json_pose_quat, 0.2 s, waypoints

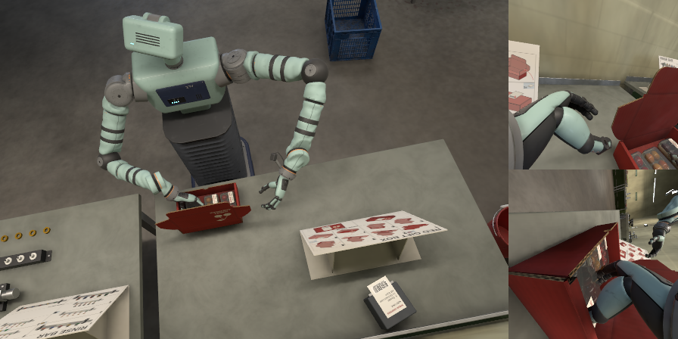R 498 -66 840, 56 0 -83, 0 100 0, 57, tips 13 6 105, 18 76 105, 3 76 105. L 548 228 979, 2 -82 -57, -100 -3 2, 43, tips 13 -11 104, 18 -67 106, 3 -67 105. Base. Camera 974 226 2096, -44 -1 -90, 16 98 -9
{"right": {"position": [0.498, -0.066, 0.840], "rotation": [0.292, 0.002, 0.956, 0.001], "gripper": 0.057, "thumb": [0.013, 0.006, 0.105], "index": [0.018, 0.076, 0.105], "middle": [0.003, 0.076, 0.105]}, "left": {"position": [0.548, 0.228, 0.979], "rotation": [0.327, 0.640, -0.614, 0.326], "gripper": 0.043, "thumb": [0.013, -0.011, 0.104], "index": [0.018, -0.067, 0.106], "middle": [0.003, -0.067, 0.105]}, "base": [0.000, 0.000, 0.000]}

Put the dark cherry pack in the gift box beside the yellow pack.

{"right": {"position": [0.499, -0.066, 0.831], "gripper": 0.042, "thumb": [0.013, 0.017, 0.104], "index": [0.018, 0.071, 0.106], "middle": [0.003, 0.071, 0.104]}, "left": {"position": [0.549, 0.228, 0.979], "thumb": [0.013, -0.012, 0.104], "middle": [0.004, -0.068, 0.105]}}
